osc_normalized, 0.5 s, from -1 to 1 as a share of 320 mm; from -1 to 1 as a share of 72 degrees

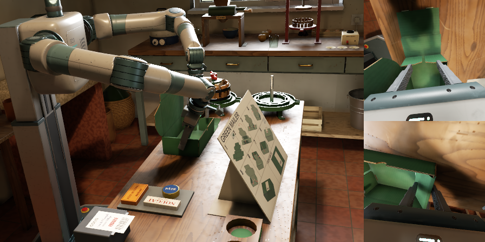R 559 -147 49, -36 18 -92, -20 -97 -11, 44. L 594 60 86, -1 -14 -99, 99 -16 1, 79. Base. Camera 784 -1560 747, -15 91 -39, 99 13 -7

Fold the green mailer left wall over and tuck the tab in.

[-0.002, -0.034, -0.019, -0.011, 0.138, 0.009, 0.69, 0.000, 0.000, 0.000, 0.000, 0.000, 0.000, -0.24, 0.000, 0.000, 0.000]
